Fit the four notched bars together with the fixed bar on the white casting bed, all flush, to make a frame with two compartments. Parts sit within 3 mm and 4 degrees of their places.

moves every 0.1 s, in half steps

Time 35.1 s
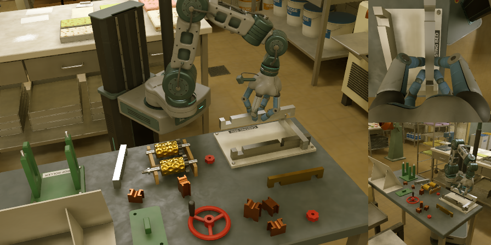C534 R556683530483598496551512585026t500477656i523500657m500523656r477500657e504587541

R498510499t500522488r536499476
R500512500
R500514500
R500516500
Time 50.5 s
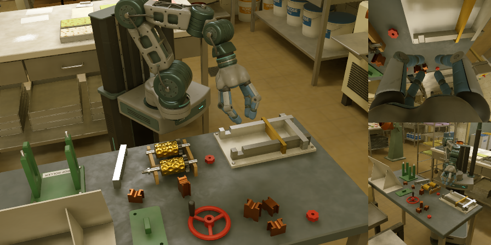C534 R536660495527588461577456453041t500470658i531500658m500530657r470500657e457592548

R406464466488508493500
R405468468489508500500e430534517
R402472471493510508500
R400476472495510513500
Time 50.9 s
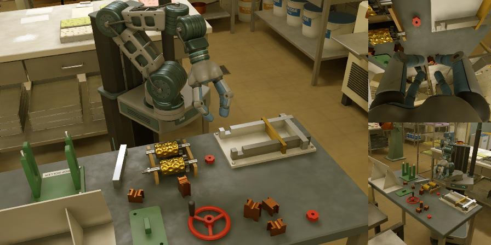C534 R514653488523585453574453452041t500470658i531500658m500530657r470500657e441600553

R400480476497510514500
R397484479497512514500
R396490481497512514500
R395496483499510515500
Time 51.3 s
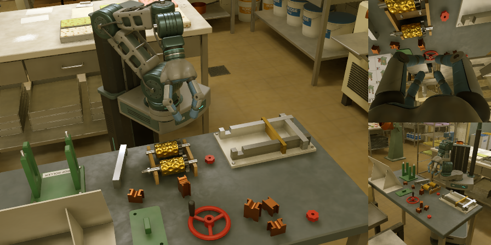C534 R492650484512586450575459448041t500470658i531500658m500530657r470500657e435604560

R394502487498510516500e485504535
R395508491501512515500
R396516494510512514500
R397524496517510511500
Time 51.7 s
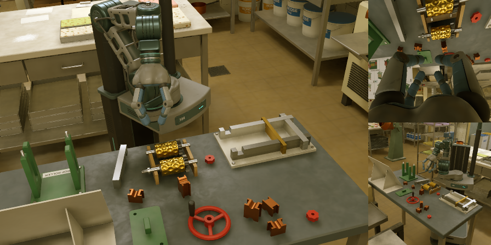C534 R469652482499588453574469440041t500470658i531500658m500530657r470500657e432602569

R399534502525508507500
R405546508529506502500
R411560510531506496500
R423572512528506493500
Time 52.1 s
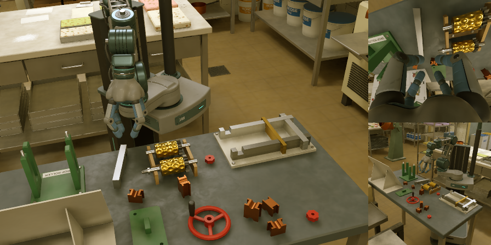C534 R448664484497596474571484431041t500470658i531500658m500530657r470500657e440591573

R438582512522504493500
R455586511515502495500
R473584509
R487564506e488492474
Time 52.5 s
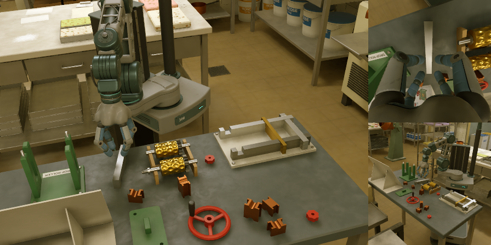C534 R440682487500599483570488429041t500470658i531500658m500530657r470500657e443587563

R497536503e484496486
R499514502
R502504501
hold
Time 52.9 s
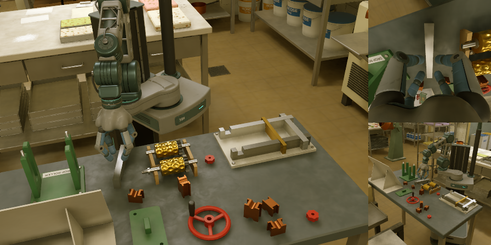C534 R440685487500598483570488429041t500470658i531500658m500530657r470500657e440586561

hold
Rt500494500i506500500m500506500r494500501
Rt500492500i507500500m500507500r493500501
hold
Rt500497500
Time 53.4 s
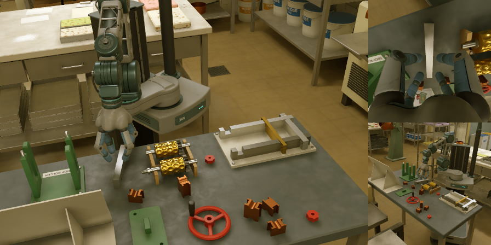C534 R440685487499598482570488429053t500463658i536500658m500536657r464500658e441586562

Rr498500500
Rm500501500
R500502500
R500506500
R501512498501498498500e491498488
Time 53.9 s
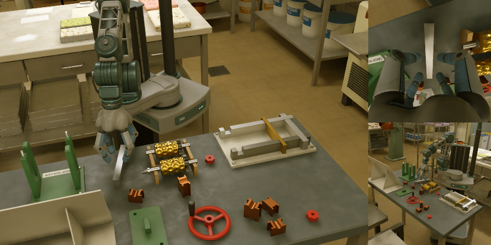C534 R440686487500598482570488430056t500462658i537500658m500538657r462500658e441586561

R501522498e486496480
R498532499e488496474
R500536500e491498473
R500534500e490500475
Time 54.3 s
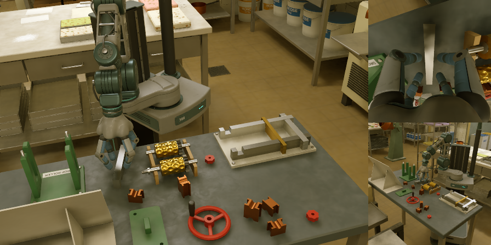C534 R440693486500599483570488430056t500462658i537500658m500538657r462500658e438585556

R499526502e492500480
R500518500e494500487
hold
R500502500
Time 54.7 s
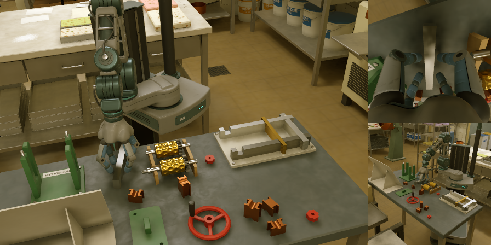C534 R440696486500599483570487430056t500462658i537500658m500538657r462500658e437585553

hold
hold
Rt500505500i494500500m500495500r506500500
hold
Rt500505500i494500500m500495500r506500500
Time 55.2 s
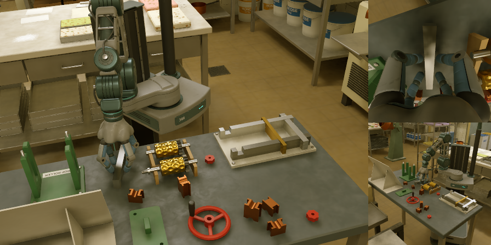C534 R440696487500598483570487430048t500467658i533500658m500534657r467500658e437585553

Rt500505500i494500500m500495500r506500500
Rt500505500i494500500m500495500r506500500
Rt500505500i494500500m500495500r506500500
Rt500505500i494500500m500495500r506500500
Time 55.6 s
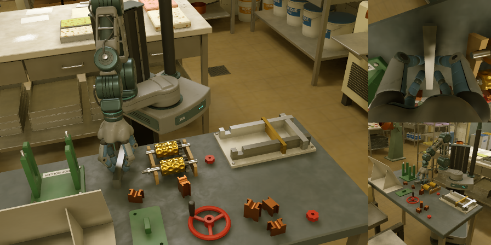C534 R440696486500598483570487430037t500472658i527500658m500528657r473500658e437585553

Rt500505500i494500500m500495500r506500500
Rt500503500i499500499m500495500r501500499
Rt500500499m500495500
Rt500510495i483500492m500486493r517500492
Rt500520490i469500484m500473485r532500484
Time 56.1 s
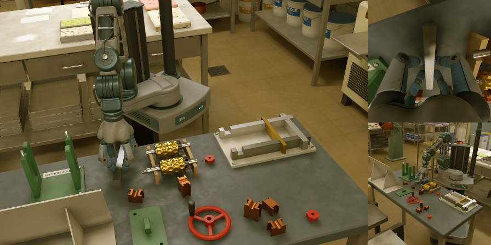C534 R440696486500598483570487430030t500475657i525500657m500524658r474500658e437585553

R500498500t500527485i460500475m500463475r541500474
R500488500
R500476500
R500466500i463500476r538500475e491500524
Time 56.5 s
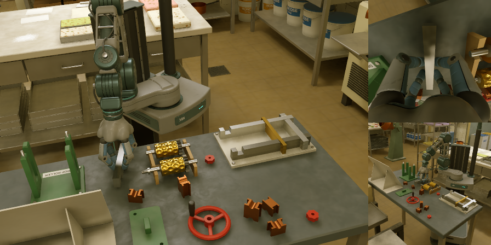C534 R440694487500599483570487430026t500477656i522500657m500523657r477500657e437585555

R500458500e490500526
R499462502e494500523
R502472501
R503484499
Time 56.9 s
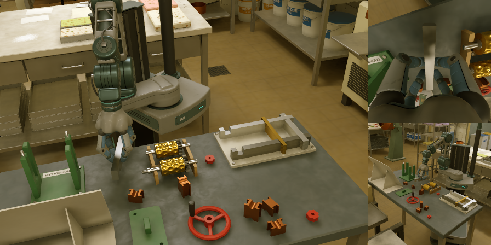C534 R440687487500598483570487430026t500477656i522500657m500523657r477500657e435585560

hold
R500498500
hold
R500498500
R503494497
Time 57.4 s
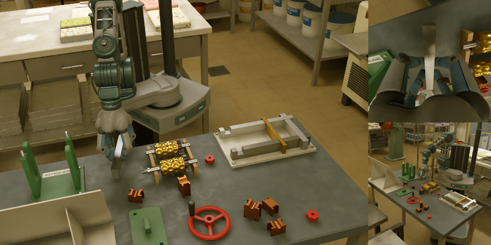C534 R440686487500598483570487430026t500477656i522500657m500523657r477500657e435585560

R508486495
R527470484
R548456475
R570450472490498503500
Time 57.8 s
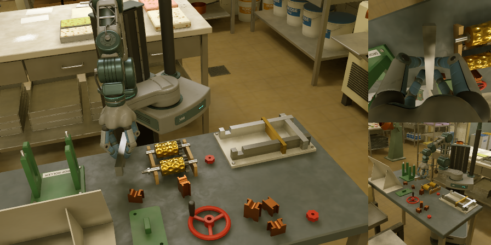C534 R446680483501598483570487430026t500477656i522500657m500523657r477500657e436585559

R585450478479496505500
R592454487471494504500
R596462494470492502500
R599468502472492496500e469506493
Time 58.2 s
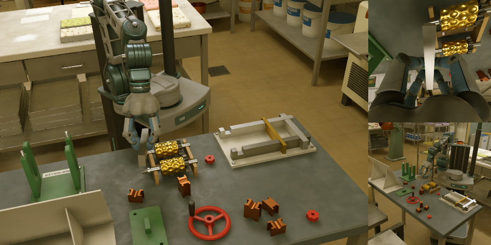C534 R465671479499593464574477436026t500477656i522500657m500523657r477500657e434587563

R601474509477490492500e477500477
R598480519488490491500e495498468
R602488523499488491500e511498464
R600496528503488491500e519498464
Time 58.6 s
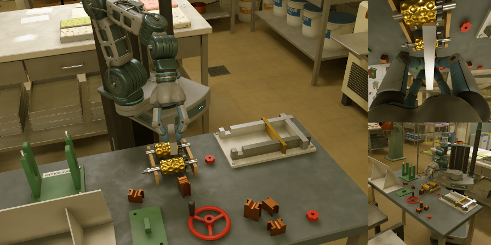C534 R487667482507589455576466445026t500477656i522500657m500523657r477500657e432587556

R598500534503488491500e523498466
R594506539503490491500e528496465
R593510543505490491500e536496466
R590518546515490499500
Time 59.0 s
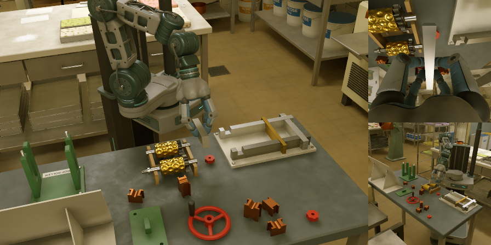C534 R508668490516590459578463449026t500477656i522500657m500523657r477500657e438586548

R588524549523490506500
R587532549527490512500
R580538550528492517500t500524487i463499476m500464475r538499475
R566542546522494516500i463499476r538499475
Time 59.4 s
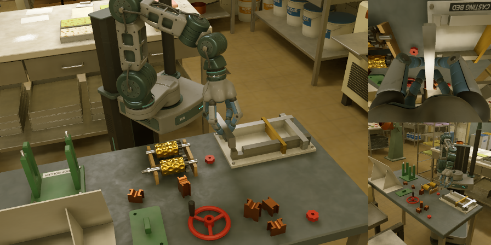C534 R526675502510597477584480449026t500477656i522500657m500523657r477500657e458585540

R552542538513498511500i463499476r538499475
R527530525i463499476r538499475
R509516512502500501500i463499476r538499475
R501504503i463498476r538499475
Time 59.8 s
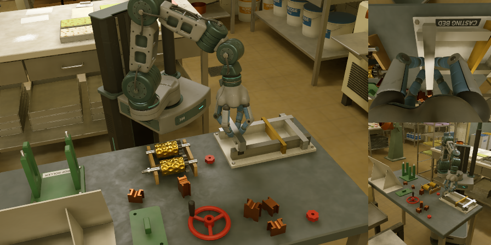C534 R533682508504598483585487449026t500477656i522500657m500523657r477500657e469586537

Ri463498476r538498475
R500498500i463498476r538498475
Ri463498476r538498475
Ri463498476r538498475
